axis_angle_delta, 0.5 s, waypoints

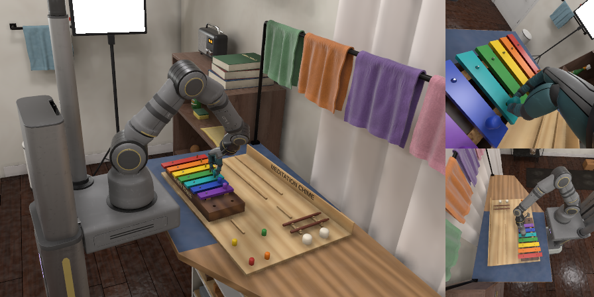R 408 112 97, 0 0 -100, -15 99 0, 4, tips 13 28 104, 14 51 105, 6 38 53. Base. Camera -250 -1035 838, 46 77 -44, 87 -49 4

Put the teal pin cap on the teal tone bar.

position: 0.0 0.0 -1.0; gripper: 0.0; thumb: 0.1 0.9 -0.3; index: 0.1 -0.9 -0.3; middle: 0.0 0.0 0.0
base: 0.0 0.0 0.0
